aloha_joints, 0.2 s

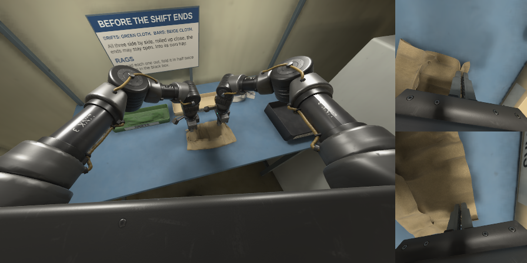R joints 85 10 -123 67 -56 7 50, 593 -159 13, 2 0 -100, 98 19 2, 4. L joints 83 -8 -123 61 -58 8 -96, 556 11 13, 2 0 -100, 98 19 2, 4. Torso joints 837. Base. Head -3 57. Camera 119 -4 670, 54 -3 -84, -5 -100 0
[1.457, -0.137, -2.154, 1.065, -1.008, 0.146, -1.668, 0.04, 1.481, 0.173, -2.155, 1.174, -0.970, 0.117, 0.877, 0.04, 0.837, 0.000, 0.000, 0.000, -0.051, 1.001]

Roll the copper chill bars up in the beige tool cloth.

[1.453, -0.137, -2.155, 1.067, -1.006, 0.142, -1.666, 0.00, 1.480, 0.176, -2.154, 1.179, -0.970, 0.114, 0.879, 0.00, 0.837, 0.000, 0.000, 0.000, -0.052, 1.001]
